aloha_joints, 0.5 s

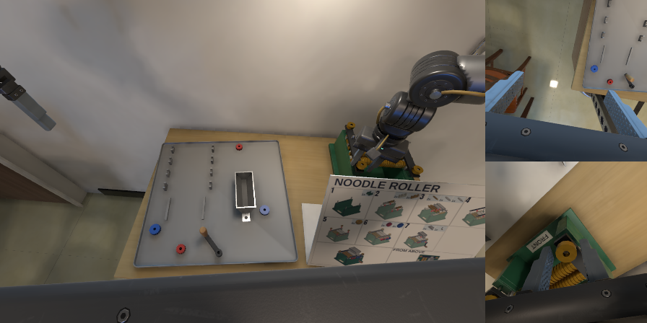R joints 104 55 -119 117 -72 -1 4, 440 -384 150, -1 -1 -100, 56 83 -1, 37. L joints 151 50 -135 118 -80 34 135, 420 400 396, 0 0 -100, -17 -98 0, 110. Torso joints 804. Base. Head -3 56. Camera 121 -4 668, 56 -3 -83, -5 -100 0
[2.632, 0.878, -2.355, 2.052, -1.397, 0.589, 2.364, 1.00, 1.811, 0.965, -2.072, 2.036, -1.249, -0.010, 0.062, 0.34, 0.804, 0.000, 0.000, 0.000, -0.055, 0.977]

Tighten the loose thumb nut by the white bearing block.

[2.630, 0.878, -2.355, 2.052, -1.396, 0.587, 2.365, 1.00, 1.836, 0.956, -2.114, 2.037, -1.222, -0.004, -1.120, 0.34, 0.805, 0.000, 0.000, 0.000, -0.055, 0.977]
